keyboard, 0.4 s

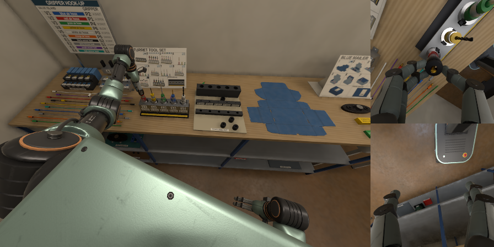R 308 690 -19, 0 100 1, -91 0 42, 126, tips 0 -75 146, 12 74 147, -12 74 147. L -294 547 614, 0 100 0, 55 0 -83, 24, tips 0 26 145, 12 -18 146, -12 -13 145. Base. Head 24 57. Camera 737, 0 84 55, 100 0 0

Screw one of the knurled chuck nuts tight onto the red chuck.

L> f18 x15
